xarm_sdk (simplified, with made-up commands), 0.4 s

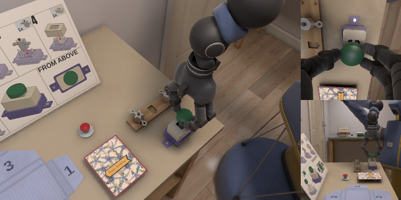R 619 71 101, 1 0 -100, -67 75 -1, 34, tips 0 -29 176, 15 28 177, -15 28 178. Base. Camera 744 438 665, -5 -59 -81, -100 0 6
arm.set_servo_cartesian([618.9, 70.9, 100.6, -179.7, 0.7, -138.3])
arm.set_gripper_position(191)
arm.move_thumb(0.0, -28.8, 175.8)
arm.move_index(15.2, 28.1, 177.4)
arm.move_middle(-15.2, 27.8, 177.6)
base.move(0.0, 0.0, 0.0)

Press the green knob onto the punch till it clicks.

arm.set_servo_cartesian([615.6, 73.8, 96.2, -180.2, 0.6, -138.3])
arm.set_gripper_position(110)
arm.move_thumb(0.0, -11.1, 169.8)
arm.move_index(15.2, 14.4, 173.4)
arm.move_middle(-15.2, 13.6, 173.2)
base.move(0.0, 0.1, 0.0)
